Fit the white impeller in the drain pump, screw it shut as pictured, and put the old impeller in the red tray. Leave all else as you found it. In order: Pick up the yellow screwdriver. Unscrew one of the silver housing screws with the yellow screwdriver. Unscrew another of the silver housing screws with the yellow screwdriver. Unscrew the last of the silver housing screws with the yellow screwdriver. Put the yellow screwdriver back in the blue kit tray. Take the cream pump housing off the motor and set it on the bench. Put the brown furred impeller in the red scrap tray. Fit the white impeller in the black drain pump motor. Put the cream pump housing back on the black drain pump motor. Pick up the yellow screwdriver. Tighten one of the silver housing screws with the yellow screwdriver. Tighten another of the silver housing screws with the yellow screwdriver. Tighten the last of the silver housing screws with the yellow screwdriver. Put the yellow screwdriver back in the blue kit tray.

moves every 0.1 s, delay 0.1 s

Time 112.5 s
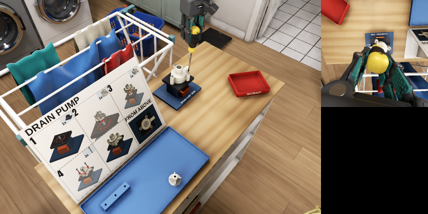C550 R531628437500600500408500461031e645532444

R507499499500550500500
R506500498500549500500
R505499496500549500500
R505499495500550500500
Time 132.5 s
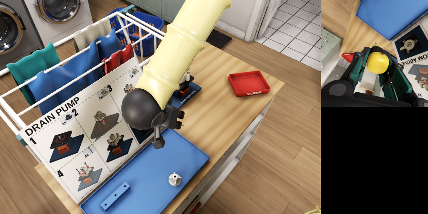C550 R512646356533580550411510544031e565522392

R488524472509515500500
R488528480509515501500
R489533490509514501500
R493531496506510500500
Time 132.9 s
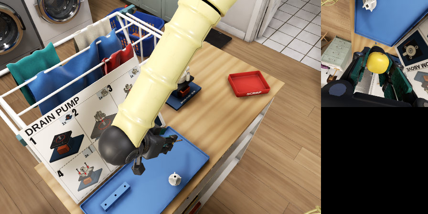C550 R507658346546573551424502565031e551534376

R497526499
R500517500500501501508
R501507500500500501500
R498505498
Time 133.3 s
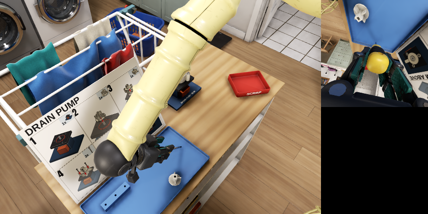C550 R505668346549571551428500570031e546545372

R493510495
R489519492
R488525490
R490527489500500500500
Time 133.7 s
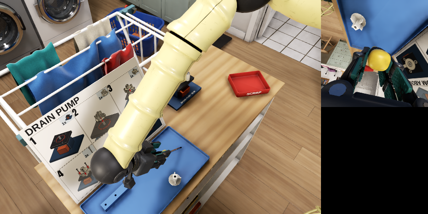C550 R502674343549571551428500570031e544550369

R491527490
R493526491
R495525494
R497520496
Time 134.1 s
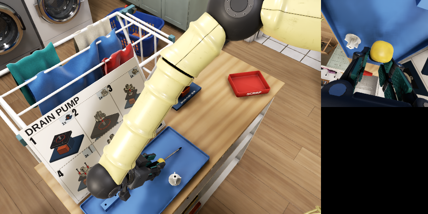C550 R498686339550570551428500570031e541562363

R498515498
R499510499e502517506
R500505499e504516511
R501503500500500500516
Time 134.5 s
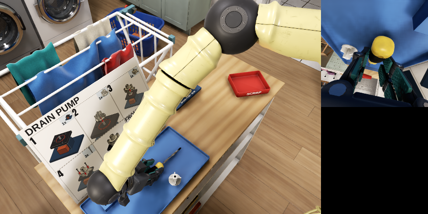C550 R497692338549571551428500570031e541570362

R500501500
hold
hold
hold
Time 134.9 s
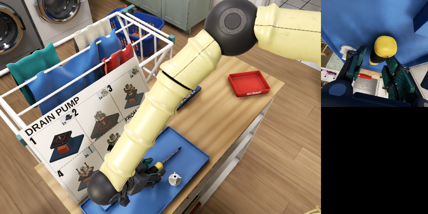C550 R497692338549570551428500570047e541572363

hold
hold
R497486496
R494472494499500501500
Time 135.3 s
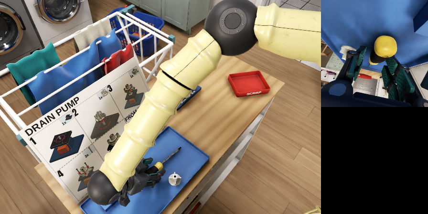C550 R497692338549570551428500570047e541572363

R494465496498503506500
R497466501497506512509
R503473517496508515500
R510481530494508516500
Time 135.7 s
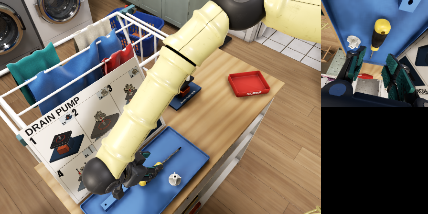C550 R495677337542578546432493573052e543559368

R514487536494508516500
R514490536495508516500
R514491536495509516500
R514492536494509516500
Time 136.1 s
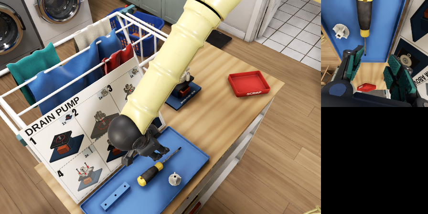C550 R501672353526590535445484582056e556546390

R514492537494508516500
R515492537495508516500
R515491536495508516500
R514491536495508516500
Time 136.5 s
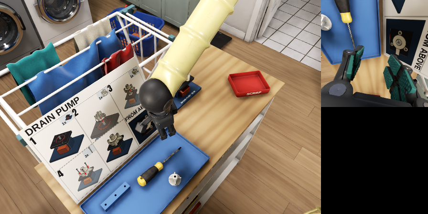C550 R507668369507596526461479590056e574537410

R514492536495508516500
R515492537495508516500
R515492536495507516500
R514491536495508516500e559505534
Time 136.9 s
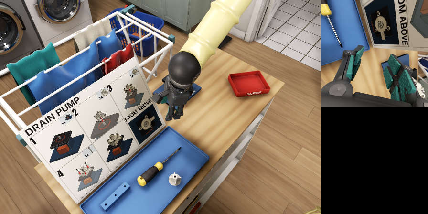C550 R514665386485597519478478595056e596533426

R514491536495508516500
R515492537495508516500
R514492537496508516500
R514492537496508517500
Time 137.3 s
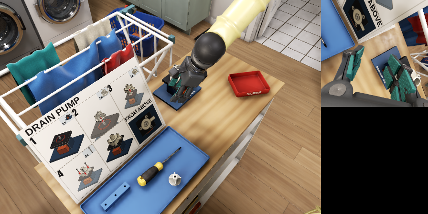C550 R520661402464592514495482598056e622536440

R515491536495508517500
R515491536495508516500
R514491536495508516500
R513491536496507517500
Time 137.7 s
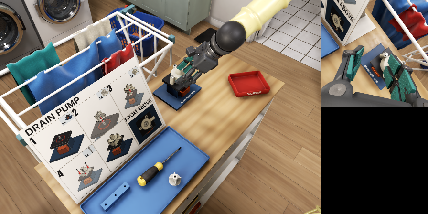C550 R526657418444582514511491599056e650545448

R513492535496507516500
R513493530496507514500
R507495518498504509500
hold
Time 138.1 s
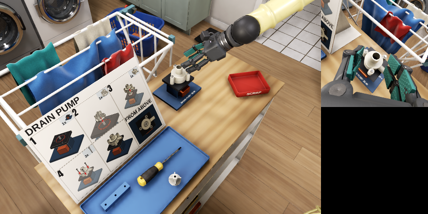C550 R532654432429569516522500598056e675557450

R498500499
hold
R499501499
R492506501
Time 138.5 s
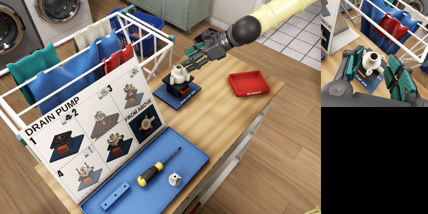C550 R532653433428568516522500598056e677559450

R484512502
R482515502
R484514502
R487511503501500500500
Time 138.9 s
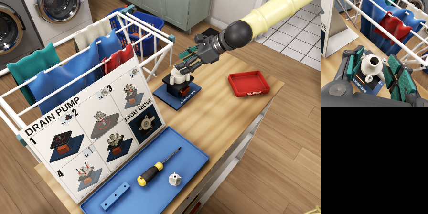C550 R525659434429568516522500598056e671561450

R490509502
R491508501
R492506500
R496503500
